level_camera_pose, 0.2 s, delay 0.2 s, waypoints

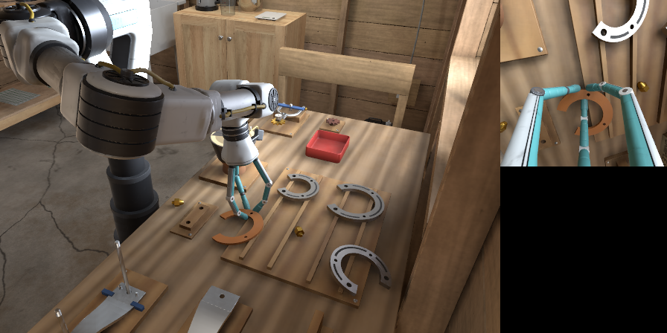R 3 621 768, 15 99 -7, 41 -12 -90, 20, tips 0 -14 198, 12 5 198, -18 12 200. Camera 630, 0 54 84, 100 -1 0
R501655442515599493541488410020t500500500i500500500m500500500

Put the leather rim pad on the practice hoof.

R501653442515599493541488410003t500512496i487498496m519486492
